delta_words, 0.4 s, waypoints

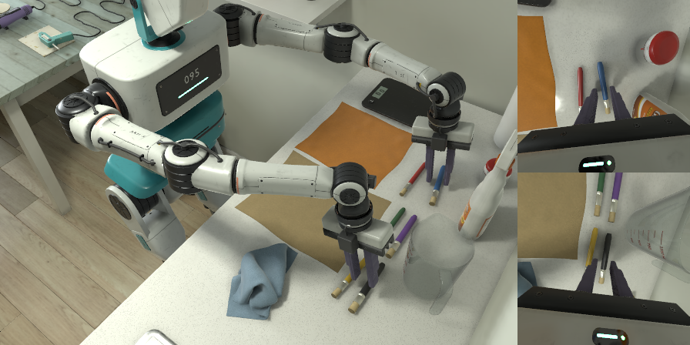R 198 884 510, 21 97 -16, 77 -26 -58, 30. L 427 897 794, 15 98 -11, 88 -19 -44, 30. Base. Camera 1837, -2 74 68, 100 3 0

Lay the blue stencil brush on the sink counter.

R right 0 L right 4 down 16 near 3 ccw 1 close 3 B500500500
